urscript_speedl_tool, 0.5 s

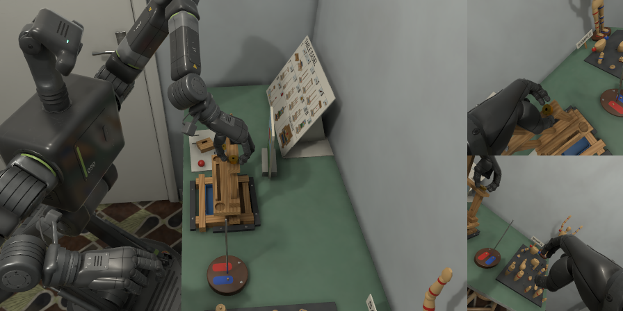R -179 711 372, 42 91 6, 90 -42 14, 46, tips 15 16 124, 24 77 125, 6 77 125, -10 40 66, -21 39 59. L -4 726 722, 1 100 0, -100 1 9, 31, tips 15 -24 124, 24 -70 125, 7 -70 125, -10 -40 66, -21 -39 59. Base. Camera 1021, 0 71 71, 100 0 0

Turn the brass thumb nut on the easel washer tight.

speedl(in_tool([-0.001, 0.001, 0.001, 0.00, 0.00, 0.00]), a=5) # right
rq_move(134) # right
set_thumb([0.000, 0.000, 0.000]) # right
set_index([0.000, 0.000, 0.000]) # right
set_middle([0.000, 0.000, 0.000]) # right
set_ring([0.000, 0.000, 0.000]) # right
set_little([0.000, 0.000, 0.000]) # right
speedl(in_tool([0.001, -0.004, 0.001, 0.00, 0.01, -1.99]), a=5) # left
rq_move(173) # left
set_thumb([0.000, 0.000, 0.000]) # left
set_index([0.000, -0.003, 0.000]) # left
set_middle([0.000, 0.002, 0.000]) # left
set_ring([0.000, 0.000, 0.000]) # left
set_little([0.000, 0.000, 0.000]) # left
set_base([0.000, 0.000, 0.000])
